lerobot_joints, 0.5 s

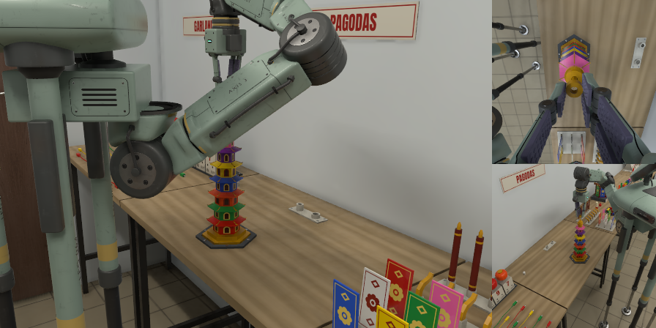R joints 12 122 -50 112 -44 108 0, 379 269 374, 0 0 -100, 87 49 0, 20. Torso joints 619. Base. Camera 347 -834 507, 7 96 -27, 100 -7 1
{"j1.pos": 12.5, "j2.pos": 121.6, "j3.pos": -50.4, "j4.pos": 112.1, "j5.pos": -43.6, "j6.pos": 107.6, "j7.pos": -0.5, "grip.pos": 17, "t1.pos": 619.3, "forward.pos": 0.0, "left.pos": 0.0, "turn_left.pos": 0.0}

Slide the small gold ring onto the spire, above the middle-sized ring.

{"j1.pos": 12.8, "j2.pos": 120.9, "j3.pos": -50.9, "j4.pos": 113.5, "j5.pos": -44.1, "j6.pos": 106.7, "j7.pos": -0.2, "grip.pos": 0, "t1.pos": 619.2, "forward.pos": 0.0, "left.pos": 0.0, "turn_left.pos": 0.0}
